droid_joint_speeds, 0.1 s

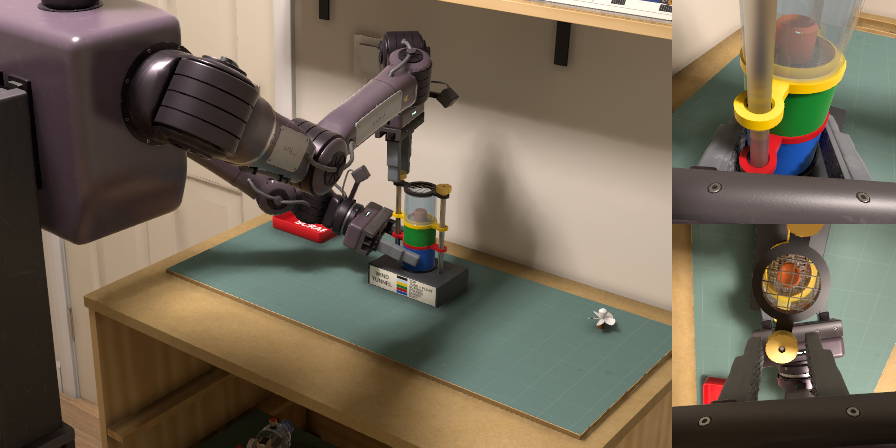R joints 56 -15 3 48 -39 -108 -59, 654 -56 219, 0 0 -100, -96 -30 0, 33. L joints 60 5 -111 34 17 33 -101, 657 -100 79, 34 -89 -31, -93 -36 0, 54. Torso joints 866. Base. Camera -756 -1175 910, 68 61 -40, 67 -74 0

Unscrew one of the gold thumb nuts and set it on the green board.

[0.01, 0.01, -0.09, -0.02, 0.31, 0.00, 0.40, 0.86, 0.00, 0.00, 0.00, -0.01, 0.00, 0.01, 0.00, 0.59, 0.000, 0.000, 0.000, 0.00]
